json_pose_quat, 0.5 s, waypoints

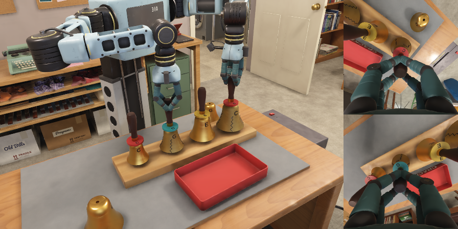R 422 -222 217, 0 0 -100, 72 70 0, 0, tips 20 -5 130, 19 6 131, -19 4 130, -19 -7 131. L 507 11 235, 0 0 -100, -24 97 0, 0, tips 19 5 130, 19 -6 130, -19 -6 131, -19 4 131. Base. Camera 946 -747 599, -61 62 -49, 74 67 -6
{"right": {"position": [0.422, -0.222, 0.217], "rotation": [0.002, -0.390, -0.921, 0.001], "gripper": 0.000, "thumb": [0.020, -0.005, 0.130], "index": [0.019, 0.006, 0.131], "middle": [-0.019, 0.004, 0.130], "ring": [-0.019, -0.007, 0.131]}, "left": {"position": [0.507, 0.011, 0.235], "rotation": [0.002, 0.119, -0.993, 0.001], "gripper": 0.000, "thumb": [0.019, 0.005, 0.130], "index": [0.019, -0.006, 0.130], "middle": [-0.019, -0.006, 0.131], "ring": [-0.019, 0.004, 0.131]}, "base": [0.000, 0.000, 0.000]}

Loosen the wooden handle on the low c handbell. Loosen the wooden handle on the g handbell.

{"right": {"position": [0.421, -0.222, 0.219], "rotation": [0.002, -0.725, -0.689, 0.000], "gripper": 0.018, "thumb": [0.018, -0.018, 0.132], "index": [0.019, 0.017, 0.131], "middle": [-0.019, 0.017, 0.130], "ring": [-0.019, -0.018, 0.131]}, "left": {"position": [0.506, 0.012, 0.237], "rotation": [0.002, -0.288, -0.958, 0.000], "gripper": 0.019, "thumb": [0.018, 0.017, 0.131], "index": [0.019, -0.019, 0.131], "middle": [-0.019, -0.019, 0.131], "ring": [-0.019, 0.019, 0.131]}}
